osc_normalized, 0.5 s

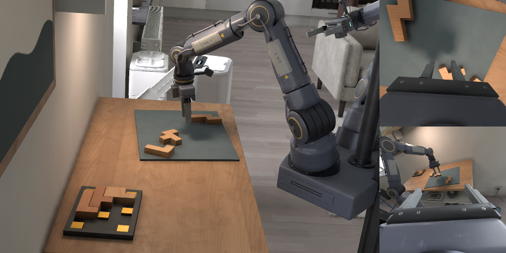R 366 -289 1132, 35 90 -27, 86 -42 -28, 110. L 490 279 891, -7 -11 -99, -83 56 0, 40. Base. Camera -722 1600 1597, 62 -69 -38, -72 -69 7

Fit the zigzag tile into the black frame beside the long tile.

[-0.001, -0.002, 0.000, 0.000, 0.000, 0.000, -1.00, 0.282, -0.654, -0.003, -0.183, 0.123, 0.093, 0.27, 0.000, 0.000, 0.000]
